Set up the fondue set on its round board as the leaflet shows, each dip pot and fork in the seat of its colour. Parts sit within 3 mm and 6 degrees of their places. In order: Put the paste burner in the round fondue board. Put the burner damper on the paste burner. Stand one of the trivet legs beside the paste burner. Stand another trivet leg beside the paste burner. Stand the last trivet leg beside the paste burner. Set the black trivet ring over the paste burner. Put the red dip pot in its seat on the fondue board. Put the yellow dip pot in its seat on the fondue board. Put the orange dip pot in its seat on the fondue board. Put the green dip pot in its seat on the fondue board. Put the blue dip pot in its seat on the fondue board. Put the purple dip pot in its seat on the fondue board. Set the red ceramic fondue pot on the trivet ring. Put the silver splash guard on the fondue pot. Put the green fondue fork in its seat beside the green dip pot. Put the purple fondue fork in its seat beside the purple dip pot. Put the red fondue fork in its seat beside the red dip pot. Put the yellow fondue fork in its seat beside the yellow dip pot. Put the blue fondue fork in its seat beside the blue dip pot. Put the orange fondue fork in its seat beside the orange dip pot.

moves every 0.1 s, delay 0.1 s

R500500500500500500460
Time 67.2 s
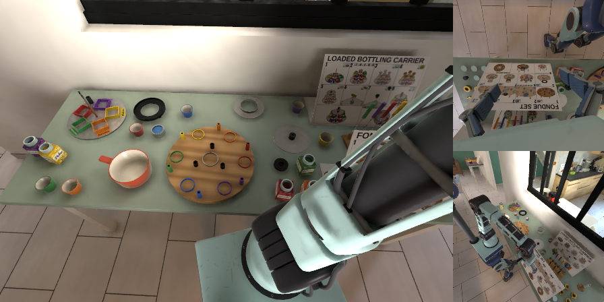C554 R632594308500600500403500476138e553499280

R497497503500500500460
R492491506500500500460
R481491514500499500460
R469496523500499500462
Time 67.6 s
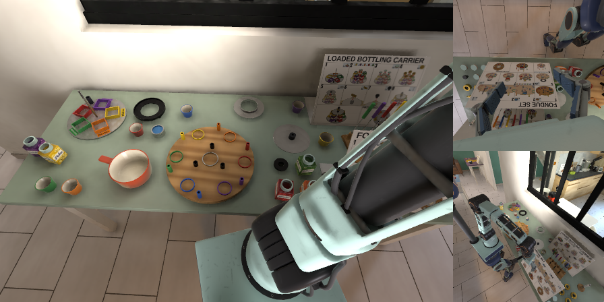C554 R630592310501600500403501476111e551498280

R460503531500498500500
R459507532500497500500
R458510532500495500500
R458511531500495501500
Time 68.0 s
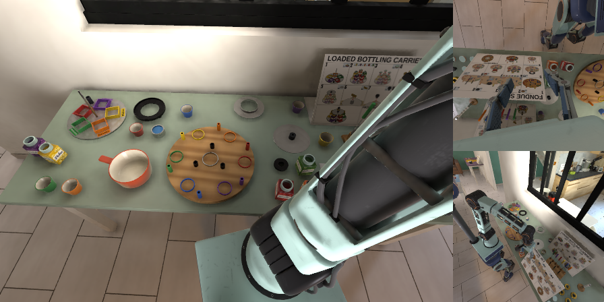C554 R613594323501600500404501472080e543496279

R458513532500495501500
R459513532500495501500
R458514533501495501500
R459514531501495500500
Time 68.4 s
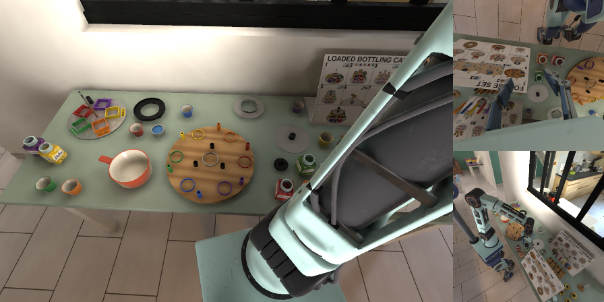C554 R595599337501600500406500465080e538496279

R458514531500495500500
R458513531500495501500
R458513530501496501500
R457514529501495501500
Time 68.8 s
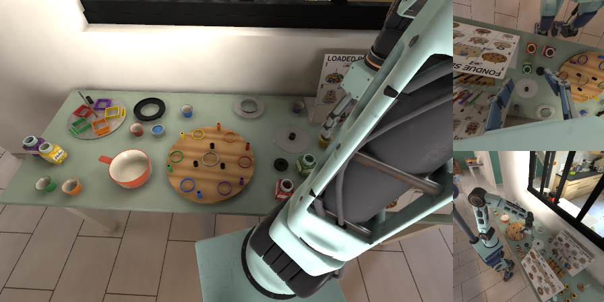C555 R576605351501600499409500458080e537496282

R455514528500495501500
R456514528500495500500
R455514527501495500500
R454514527501495501500
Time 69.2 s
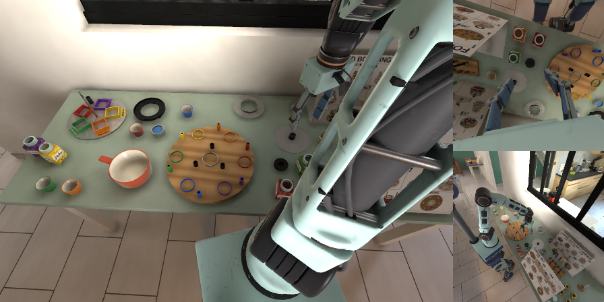C554 R557612363501600499413500451080e538497288

R454514525501495501500
R453514524501495501500e504507523
R453514523501495500500
R453514522500495500500
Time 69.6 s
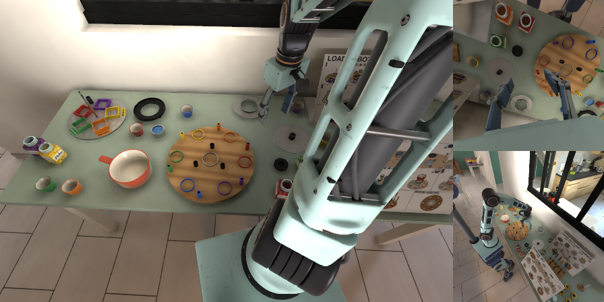C554 R534618375501600500417501444080e539501301

R452514520500495501500
R451514519501495501500
R451514519501495500500
R451514518501495500500
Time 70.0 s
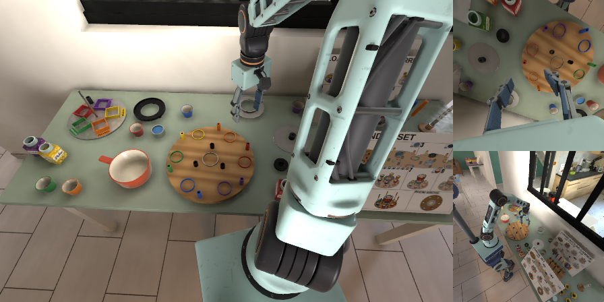C554 R515624382501600500421500439080e537504311

R450514517501495501500
R450514515501495501500
R449514515501495501500
R449514514500495500500
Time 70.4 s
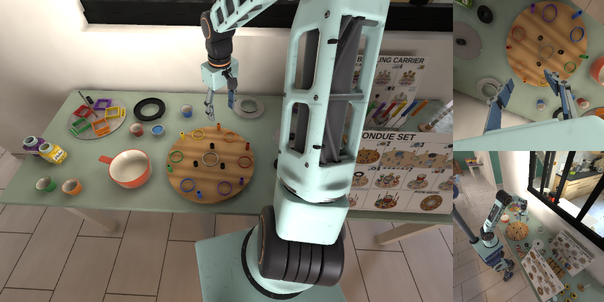C554 R493630389500600500425500433080e530511323

R450513512500495500500
R448514512501495501500
R449514512501496501500
R449514512501496501500
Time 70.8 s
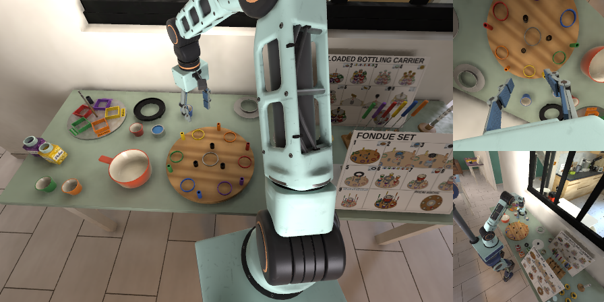C554 R471636394501600499430500428080e519521333

R448515512501495501500e472529519
R449516512501495500500
R450518512501495500500
R450520511501495501500
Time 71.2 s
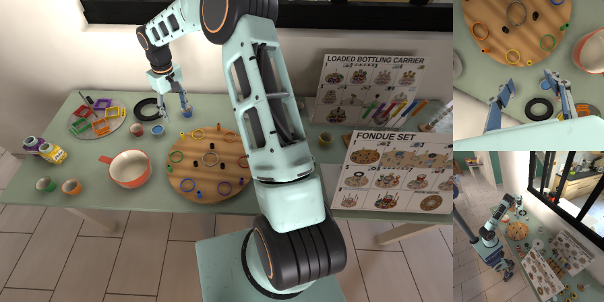C554 R446644400501600500436500423080e502538343

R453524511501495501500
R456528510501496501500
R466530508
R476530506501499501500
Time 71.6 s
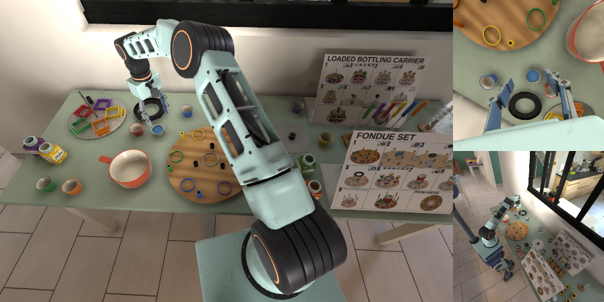C554 R429654403500600499440500420080e490552346

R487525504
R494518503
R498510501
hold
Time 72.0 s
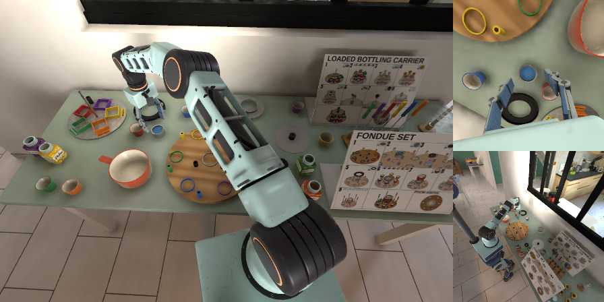C554 R424663405500600500441500419080e483565346

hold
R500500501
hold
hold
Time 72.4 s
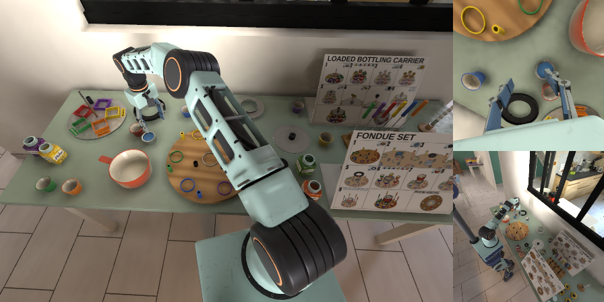C554 R424664405500600500441500420080e483565346

hold
hold
R495499494500501500500
R490497488500503500500
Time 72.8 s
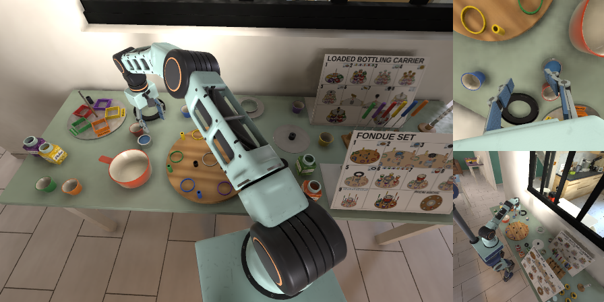C555 R424664405500600500440500420080e483565346

R484495481500507500500
R481495477500510499500
R481498476500509499500
R484500480500508500500
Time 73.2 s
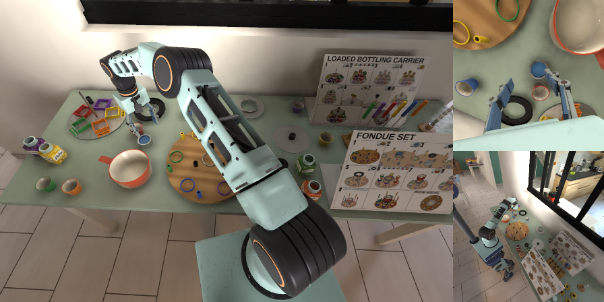C554 R417662396500600500432500427080e480561343

R489504486
R494506493500502500500
R498505497
hold
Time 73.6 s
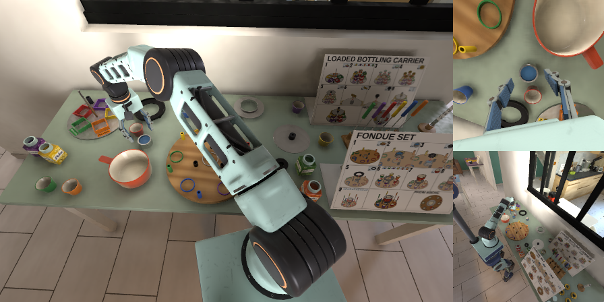C554 R413664391500600500428500431080e477560341

hold
R500500500
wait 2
R500507501
R500515502
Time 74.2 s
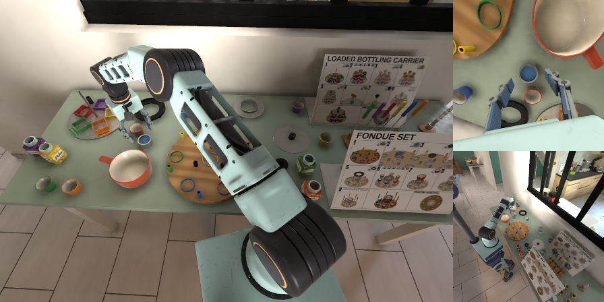C554 R412664391500600500428500431080e476560341

R500522502
R499522501
R499519500
R499513500
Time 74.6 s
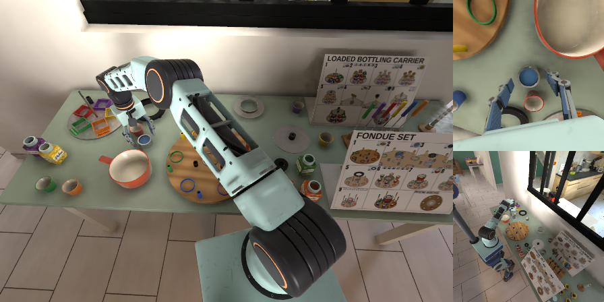C554 R413673391500600500428500431080e475566341

R500506500
hold
hold
R500500500500500500460
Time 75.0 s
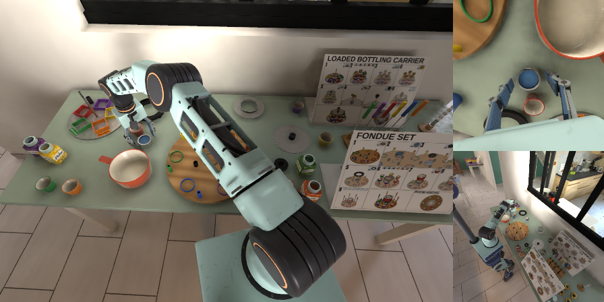C554 R412675391500600500428500431080e475568342

R500500500500500500460
R500500500500500500460
R500500500500500500460
R500500500500500500460
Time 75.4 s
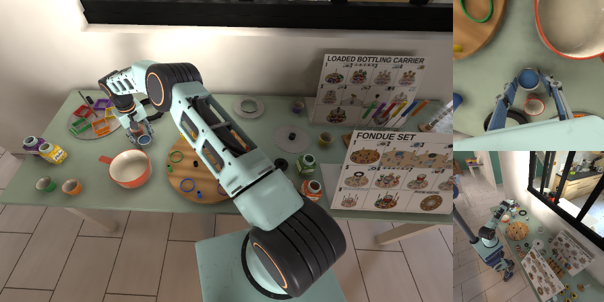C554 R413675391500600500428500431057e475568342

R500500500500500500490
R500499500500500500490
R500496500500500500490
R500491500
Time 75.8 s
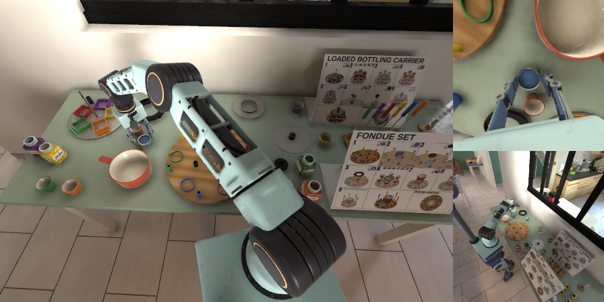C555 R413675391500600500428500431057e475568341

R505479498500499500500
R513469496e518467501
R527467491500498500500
R539472487499496500500
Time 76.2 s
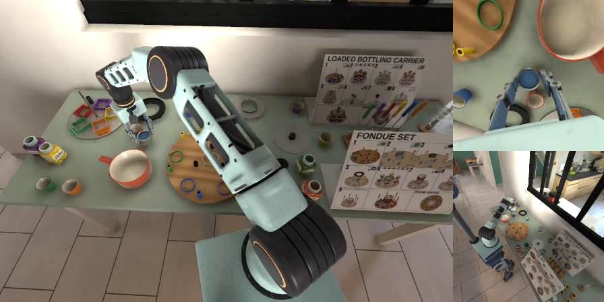C555 R418664390500600501429501430057e481554342

R546479484499496500500
R549486484499496500500
R550491483498496499500
R549493483498496499500
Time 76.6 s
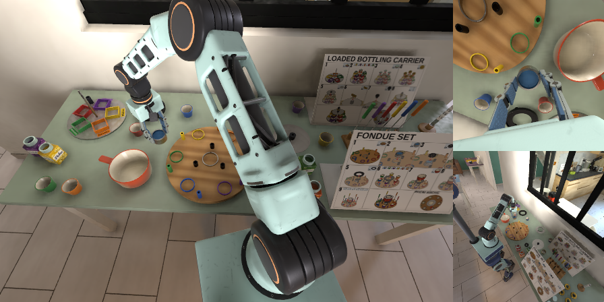C554 R436657384499600501433500426057e493539340

R550495482499496499500
R549497483499496499500
R550499483499496499500
R550500483499497500500
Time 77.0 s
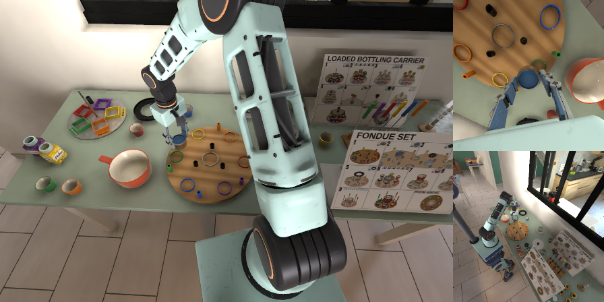C554 R458656376500600500438500422057e506527336

R548501483500497500500
R546504484500496499500
R538507487499497499500
R530510490e516498501
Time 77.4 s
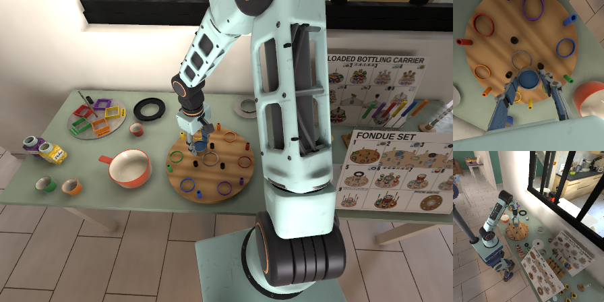C554 R477657370499600501442500418057e517519331

R518510494
R508509497
R503506499
hold
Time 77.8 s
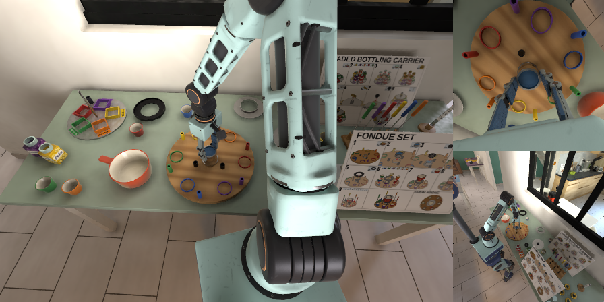C554 R485661367500600500443500418057e521519332

R500500500500499500500
hold
hold
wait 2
R500505501
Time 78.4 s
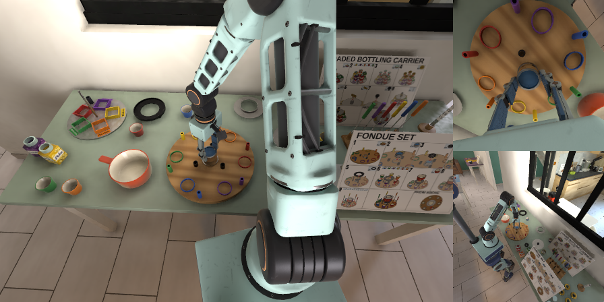C554 R485662367500600500443500418057e521520333

R500511502
R500514502
R499513502
R499511501
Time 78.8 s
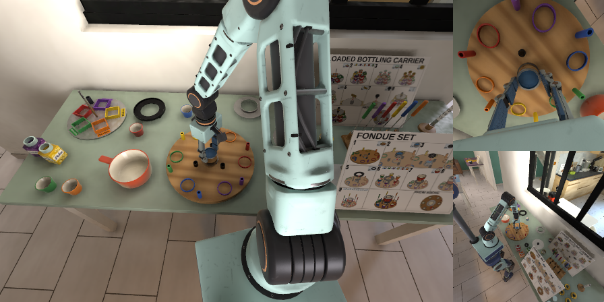C555 R485666368500600500443500418057e520522335

R500508501
R500507500
R500506500
R500503500
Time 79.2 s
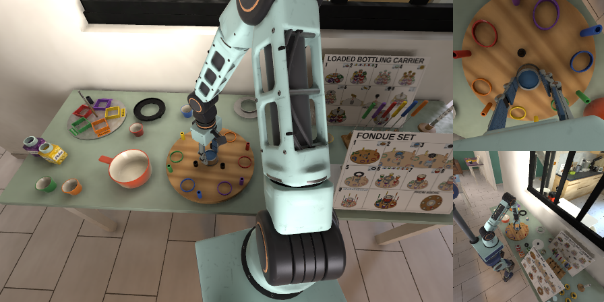C554 R484670368500600500443500418057e518525337

hold
hold
R500502500500500500513
hold
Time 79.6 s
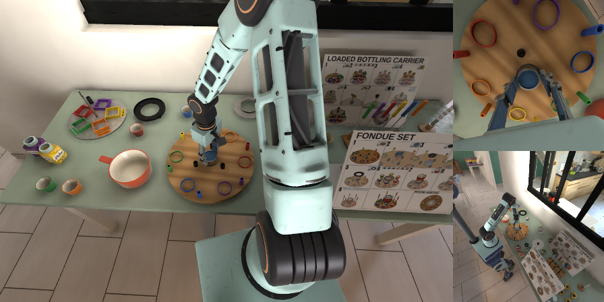C554 R484670368500600500443500418057e518525338

hold
hold
R500494500
R500484500
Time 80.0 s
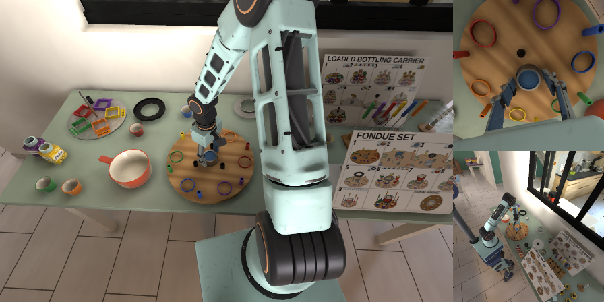C555 R484670368500600500443500418070e518525337

R505474500500501500510
R513468499
R527472498500502500500
R542482498500503500500
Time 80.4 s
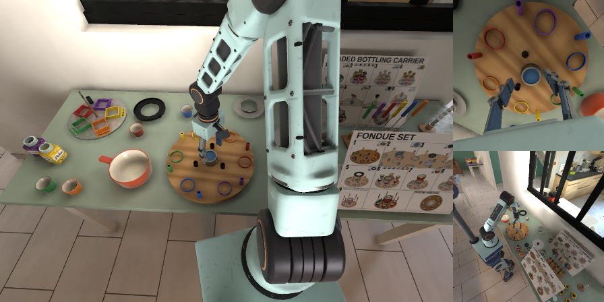C554 R488659368500600501442500418080e522519332

R551495497499504500500
R554503497499504500500
R554508497499504500500
R555511497500504500500
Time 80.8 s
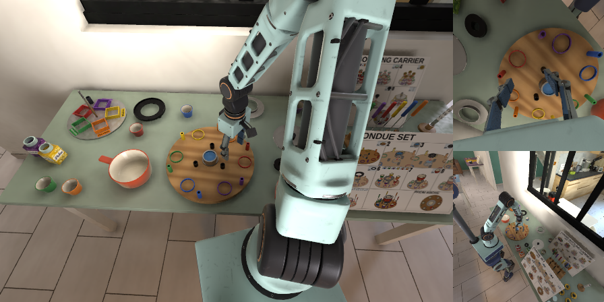C554 R513658367500600500437500422080e537514326

R554514497500504500500
R552514497500504499500
R553515498500504499500e529509500
R552515498500504499500
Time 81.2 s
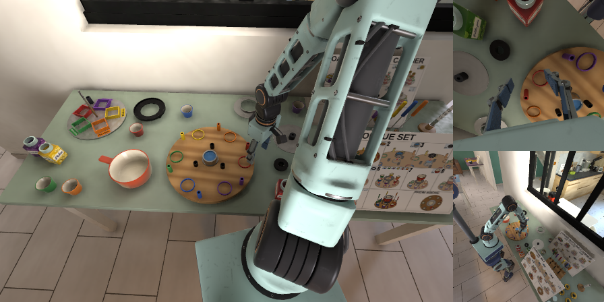C554 R533663366500600500433500426080e546516326

R547515498500504500500
R539513498500503500500
R529512499
R518510499
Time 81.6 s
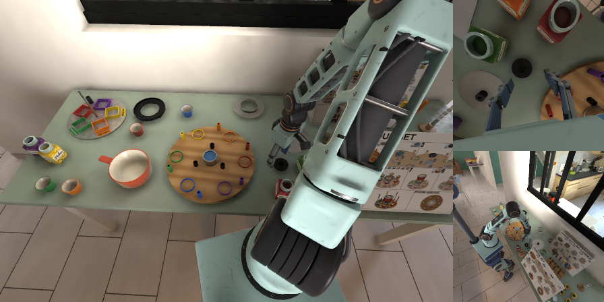C554 R552669365499600500430499429080e559520326

R509506500
R503503500
hold
hold
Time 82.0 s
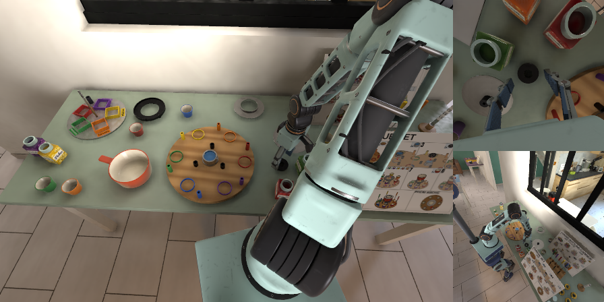C554 R556672365499600500430500429080e562523327

R500499500
hold
hold
hold
R501506499
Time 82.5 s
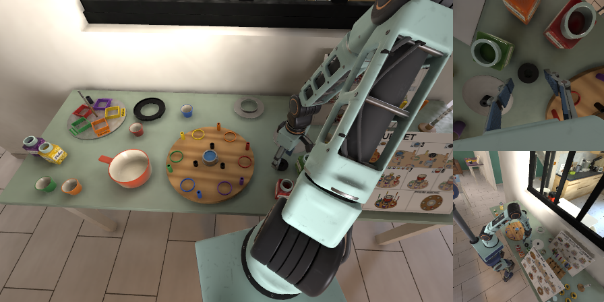C554 R556671365500600500430500429080e561522327

R502512498
R502514498
R501511499
hold
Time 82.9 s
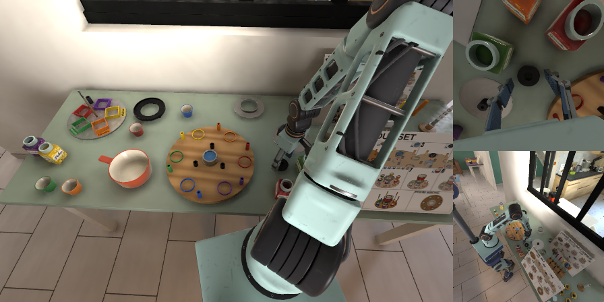C555 R557676364499600500430500429080e562525329

R500501500
hold
R500501500500500500460
R500500500500500500460
R500500500500500500460
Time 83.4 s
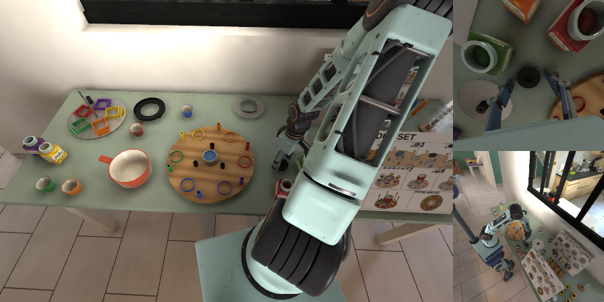C554 R557677365500600500430500429080e562526330

R500500500500500500460
R500500500500500500460
R500500500500500499490
R500500500500500499490
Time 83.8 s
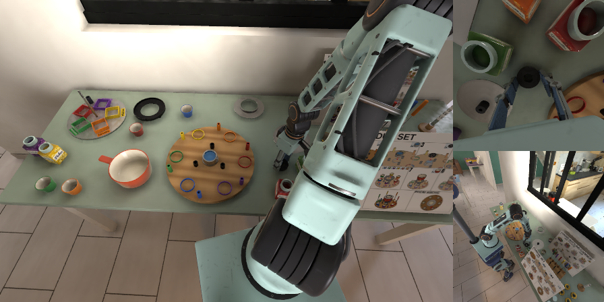C554 R557677364500600500430500429056e562526330

R500500500500500500490
R500498500
R500495500
R494488500
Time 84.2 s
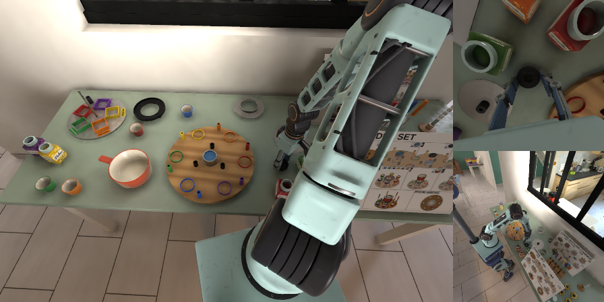C554 R557677364500600500430500429056e561526330

R484479501500499500500
R470476502500498500500
R458479503500497500500
R450483503499496500500
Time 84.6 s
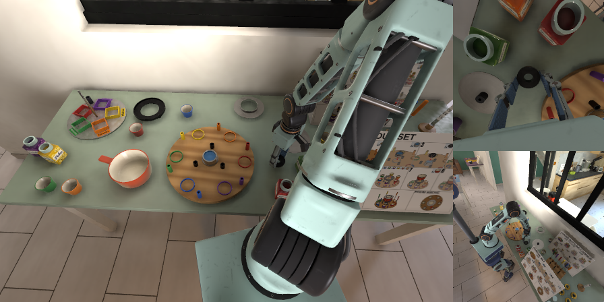C554 R550669365500600501431500428056e556520327

R447485503499495500500
R445487503500495501500
R446489503500496501500
R447490503500496501500
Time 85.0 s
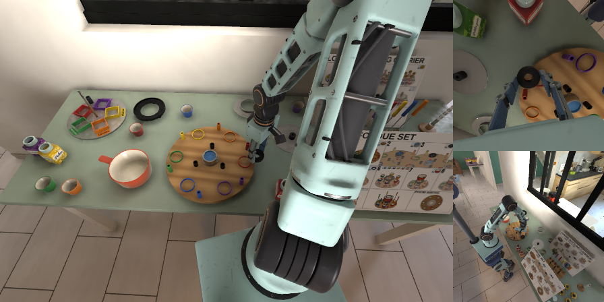C554 R527662366500600500436500424056e543515326

R445491504500495501500e478500505
R445493504500495501500e478503507
R447496504500496500500e476505508
R452499503500497500500e476507508
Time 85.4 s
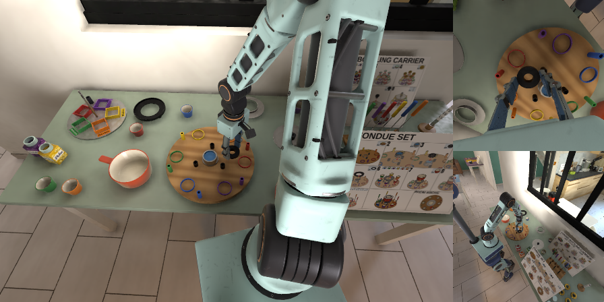C554 R503658367500600500441500419056e532515328

R460504502500497501500
R472507502
R484510501
R494508501
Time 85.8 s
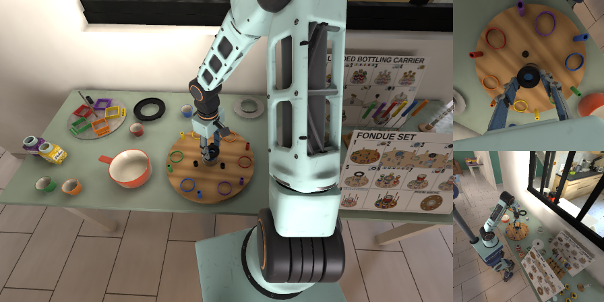C554 R486660368500600499444499417056e523519332

R498504500
hold
hold
hold
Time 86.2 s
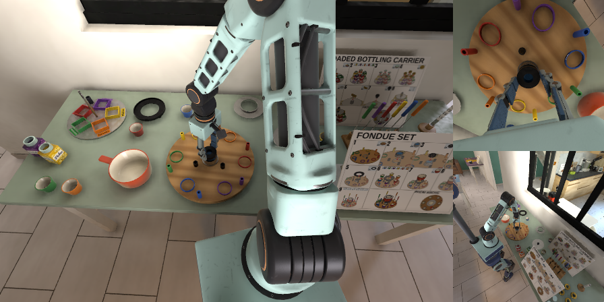C554 R484662368499600500444499417056e522520333

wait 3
R501504500
R501507500
R500507500
R500504500
R500503500
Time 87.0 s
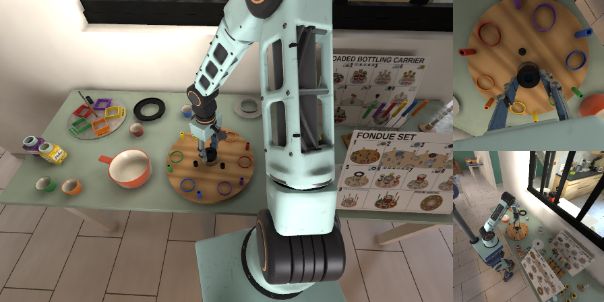C555 R484664368499600500444499417056e521521334

R500503500
R500504500
R500504500
hold
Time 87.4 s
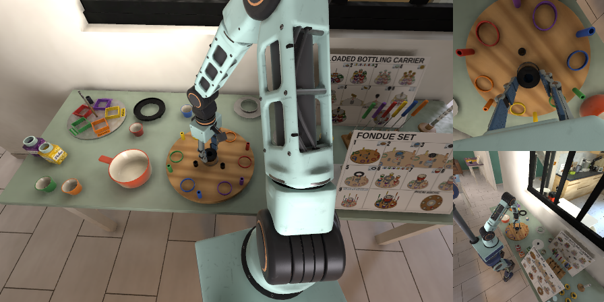C554 R484665368499600500444499417056e520522335

hold
R500500500500499500513
hold
hold
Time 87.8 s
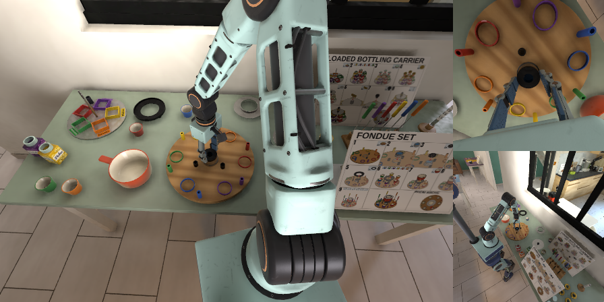C554 R484666368499600500444499417059e520523336

hold
R500499500
R500494500
R502486500500501500461
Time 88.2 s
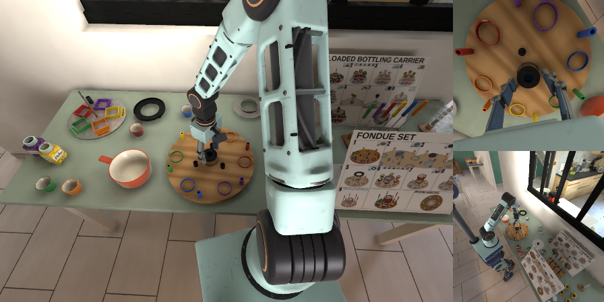C554 R484666368499600500445499417069e520522335

R508474501500503500500
R518466502501505500500
R530468503501509501500
R541475504501513502500
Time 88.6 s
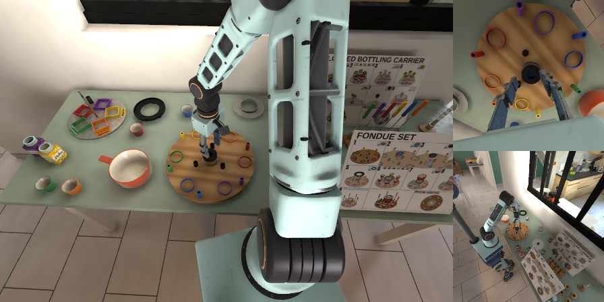C555 R488655369499600501441500419051e525516329

R547482505501517502500
R549487505501518501500
R549491505501518501500
R550494505501518501500
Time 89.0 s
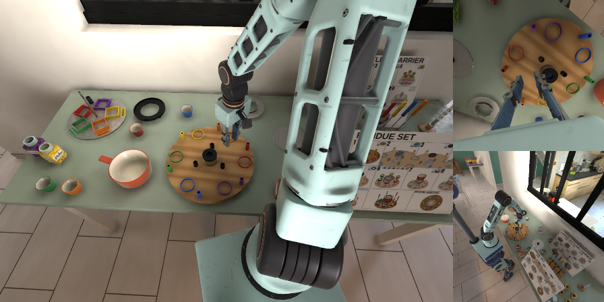C554 R507647371497600503424500435030e535509319

R549495506502518501500
R550496506502518501500
R551497505502518500500
R551497505502518500500
